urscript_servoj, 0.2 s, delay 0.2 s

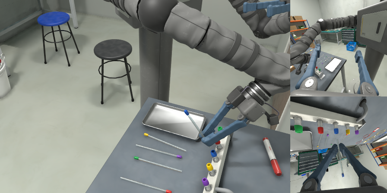R joints 94 4 -121 64 -139 134 -59, 578 -185 116, -13 -69 -71, 92 -35 18, 5. L joints 27 31 -1 112 -89 114 -100, 382 137 348, -31 -95 -7, -91 31 -28, 124. Camera 938 -576 676, -68 38 -63, 49 87 -1
servoj([1.6434, 0.0785, -2.1116, 1.1171, -2.4327, 2.3423, -1.0279]) # right
rq_move(245) # right
servoj([0.4673, 0.5461, -0.0218, 1.9631, -1.5496, 1.9874, -1.7435]) # left
rq_move(0) # left

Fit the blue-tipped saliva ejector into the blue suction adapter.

servoj([1.6118, -0.0550, -2.2237, 0.9487, -2.4359, 2.4092, -1.0829]) # right
rq_move(255) # right
servoj([0.4659, 0.5460, -0.0202, 1.9635, -1.5494, 1.9865, -1.7432]) # left
